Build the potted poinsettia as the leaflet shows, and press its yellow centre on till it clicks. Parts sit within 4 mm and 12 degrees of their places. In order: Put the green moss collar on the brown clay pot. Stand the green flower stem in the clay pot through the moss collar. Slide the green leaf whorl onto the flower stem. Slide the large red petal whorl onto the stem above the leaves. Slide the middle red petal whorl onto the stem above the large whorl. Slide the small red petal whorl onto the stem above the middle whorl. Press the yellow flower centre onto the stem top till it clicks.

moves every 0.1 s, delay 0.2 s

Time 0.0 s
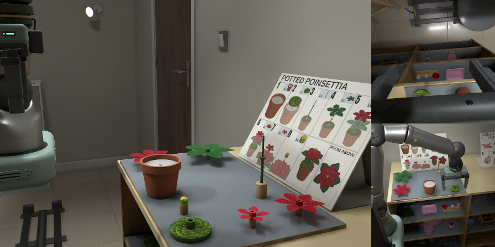C513 R431527398500600500465500594110e395439475

hold
B500495500
B500483500
B500467500
B500454500
B499448500
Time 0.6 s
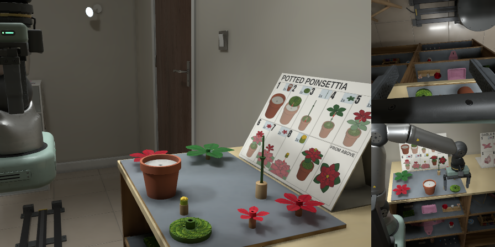C513 R432527394500600500465500594110e396439473

B499448500
B500454500
B500465500
B500481500
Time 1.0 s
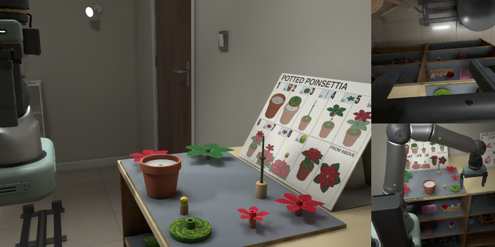C513 R440527372500600500465500594110e403439453

hold
hold
hold
hold
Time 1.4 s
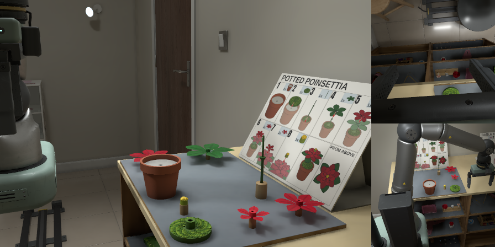C513 R443527365500600500465500594110e407439443

hold
R505503503500500500460
R511508507500500500460
R520516513500500500460
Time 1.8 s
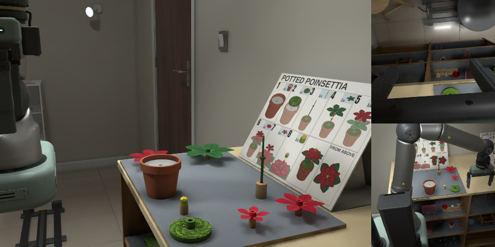C513 R442527366500600500465500594110e407439444

R527522517500500500460
R533525520500500500462
R535527522
R536528523
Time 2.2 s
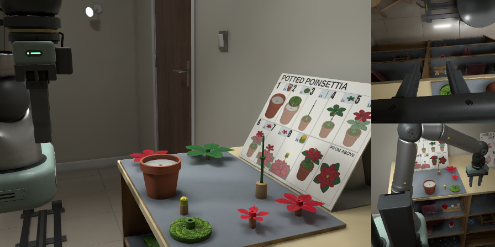C513 R452535372500600500465500594030e410440443

R536528522
R536528522
R535529522
R535529522
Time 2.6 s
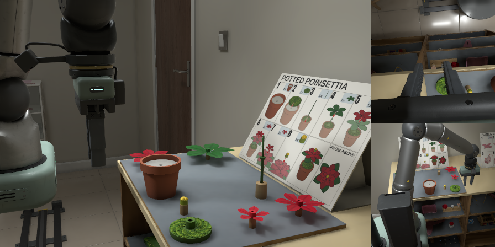C513 R468547382500600500465500594030e418442443

R535529521
R535530521
R533531521
R533531521
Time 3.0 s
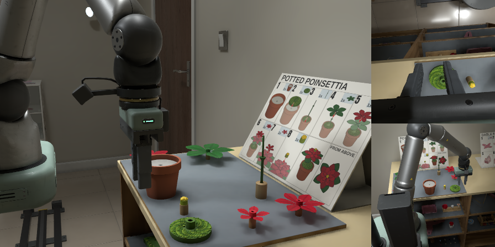C513 R483560392499600500465500594030e430446442

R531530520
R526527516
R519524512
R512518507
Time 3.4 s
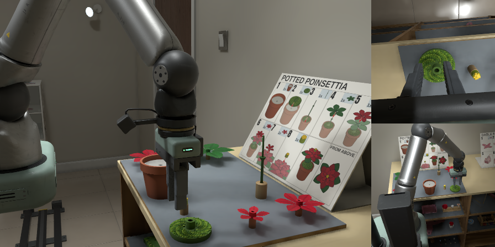C513 R497574401499600500465500594030e443454442

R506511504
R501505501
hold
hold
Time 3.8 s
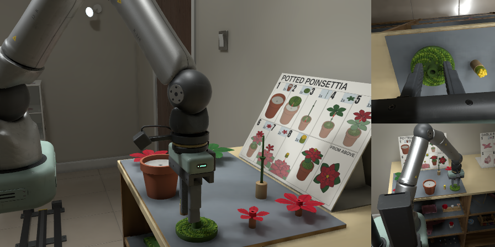C513 R502581404500600500465500594030e450458442

hold
R505497501
R512494503
R522492505
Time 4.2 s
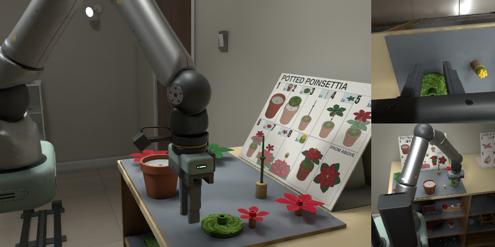C513 R502581404500600500465500594030e450458442

R528492507
R528499507
R522506505
R513509503
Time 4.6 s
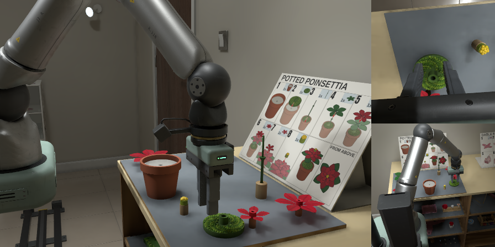C513 R510578406500600500465500594030e453460444

R505508501
R501505500
hold
hold
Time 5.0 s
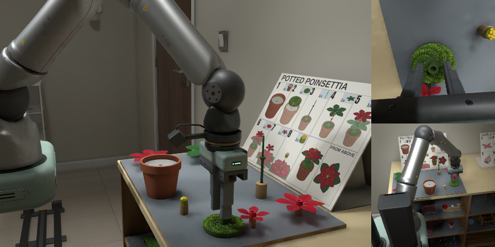C513 R517581407500600500465500594030e457464444

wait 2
R503501501
R505503502
R503505501
R501507500
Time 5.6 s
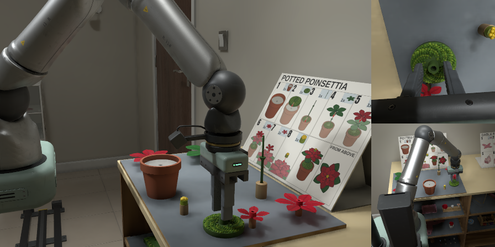C513 R517581407500600500465500594030e458465444

R500507500
R500506500
hold
R500501500
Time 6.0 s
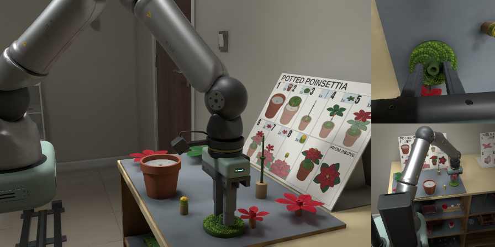C513 R518584408500600500465500594030e459466443

R500500500500500500494
hold
R500500500500500500494
hold
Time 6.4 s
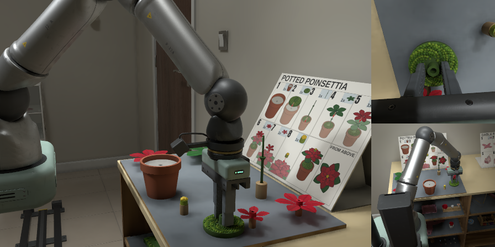C513 R518585408500600500465500594024e460467443

R500500500500500500494
hold
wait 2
R495497502500500500494
R490493504
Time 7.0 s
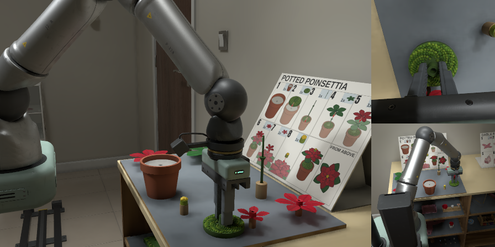C513 R518585408500600500465500594017e460467443

R487489505
R487487505
R490480505
R493472507
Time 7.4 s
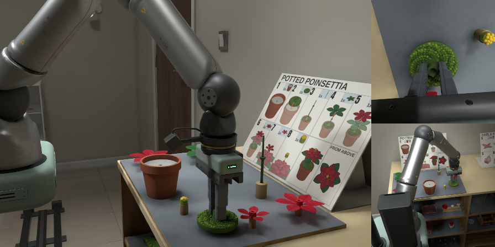C513 R514582409500600500465500594017e457463444

R490467515
R484466524500500500500
R479471531
R476478535
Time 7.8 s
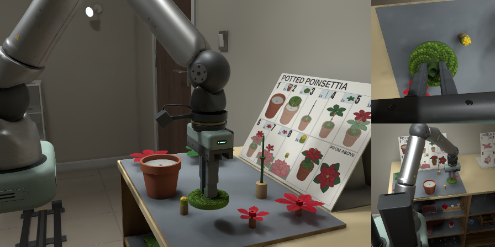C513 R511573412500600500465500594017e448456448

R474484538
R473488539
R473493539
R474497538
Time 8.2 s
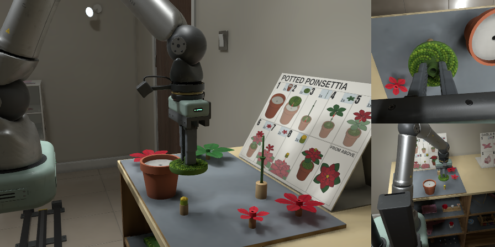C513 R501561426501600500465500594017e433446456

R478500533
R483502526
R489504517
R493505509
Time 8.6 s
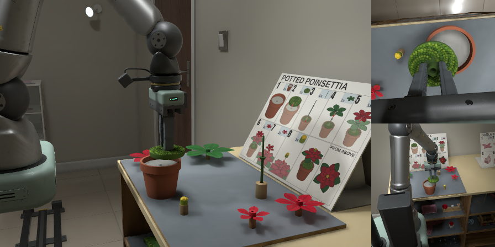C513 R488558444500600500465500594017e421441460

R498503504
hold
R500500500
hold
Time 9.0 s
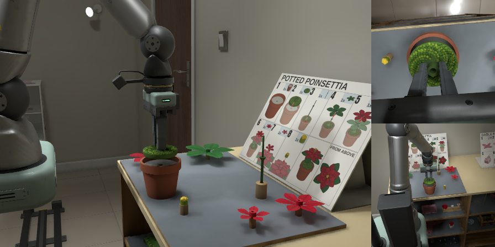C513 R485560449500600500465500594017e419440461

R500501499
R500503499
R500506500
R500509500
R500510500
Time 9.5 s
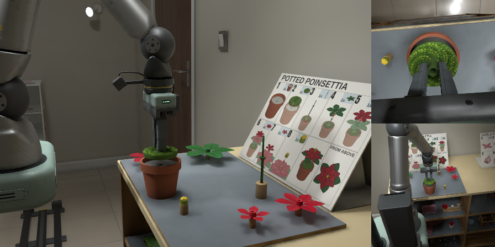C513 R485561449500600500465500594017e419441461

R500509500
R500508501
R501507501
R500506501500500500513
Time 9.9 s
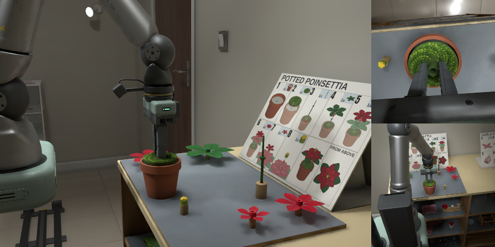C513 R485565449500600500465500594017e422442461

hold
hold
hold
hold
hold
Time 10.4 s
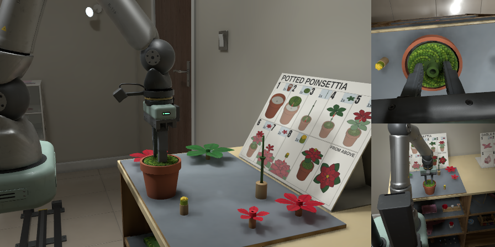C513 R485567449500600500465500594030e424442461

R500494500500500500494
R502486500
R509478499500500500496
R519472498
R529468497
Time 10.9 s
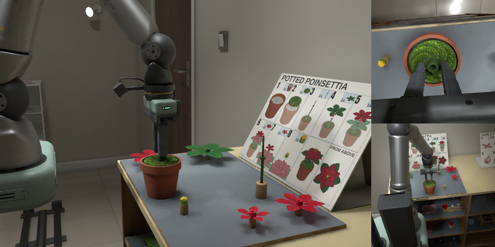C513 R485563449500600500465500594020e422441461

R535467496
R539468496
R541469496
R543472496
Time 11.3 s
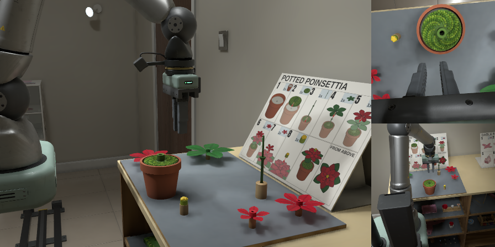C513 R499549448500600500465500594020e422442461

R545475495e529513505
R547481495
R548488496
R546500495
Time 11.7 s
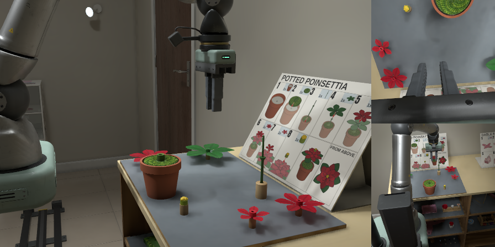C513 R518537446500600500465500594020e433446462

R543513495
R534529496
R524539498
R513539499
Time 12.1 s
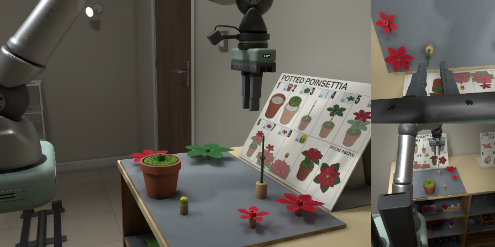C513 R536537445499600500465500594020e450456462

R506533499
R502523499
R501514500
R500507500
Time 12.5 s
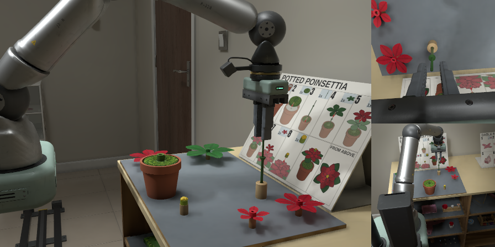C513 R543555444500600500465500594020e459464461

hold
hold
hold
R500502500
R500505499
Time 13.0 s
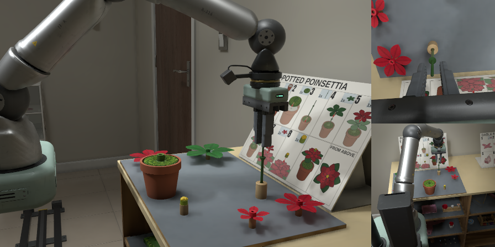C513 R543557444500600500465500594020e460466461

R500508499
R500510500
R500509500
R500506500
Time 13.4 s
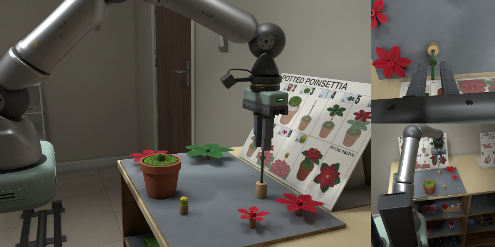C513 R543560443500600500465500594020e461466461

R500505500
R500504500
R500503500
hold
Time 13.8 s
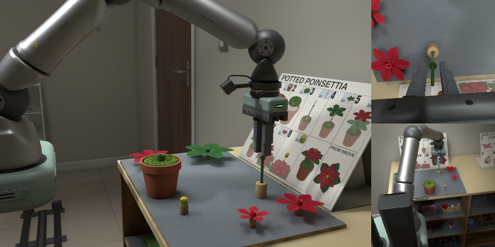C513 R543563444500600500465500594020e462467461

hold
R500500500500500500497
hold
R500500500500500500497
R500500500500500500497
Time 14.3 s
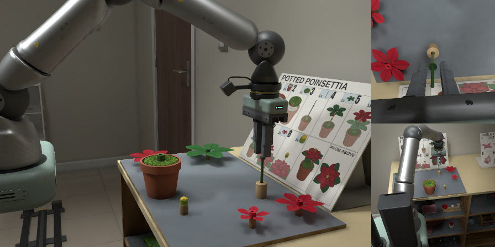C513 R543563444500600500465500594020e462467461

hold
R500500500500500500497
hold
R500500500500500500497
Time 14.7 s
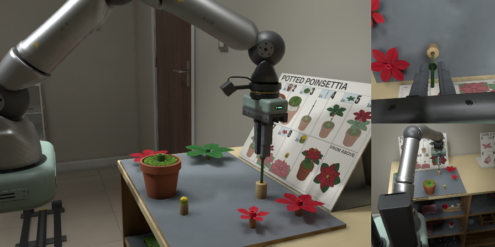C513 R543563444500600500465500594014e462467461

hold
R500500500500500500497
hold
hold
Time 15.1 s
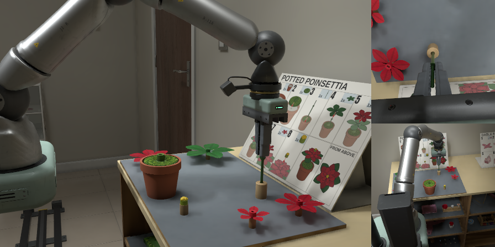C513 R543563444500600500465500594006e462467461

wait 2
R500493500500500500507
R500484500
R500471500
R499462500
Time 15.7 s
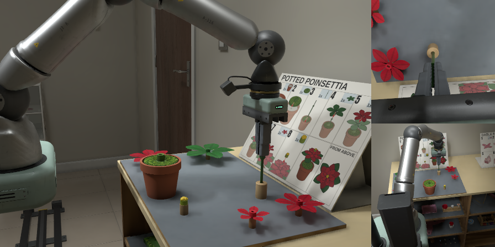C513 R543562444500600500465500594003e462467461

R491460501
R482464502
R468471503
R457477504
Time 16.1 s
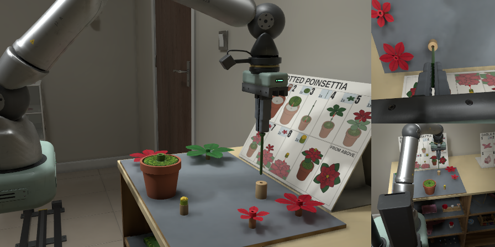C513 R541547444500600500465500594004e456462461

R451483505
R450488505
R449492505
R448495506
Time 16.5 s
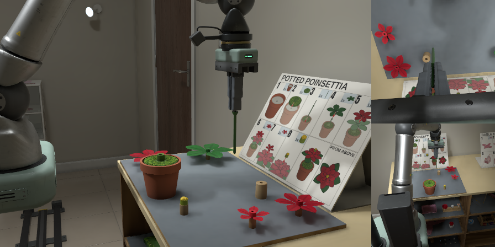C513 R524537445501600500465500594004e440449462

R449498506
R451499505
R457501504
R465503504
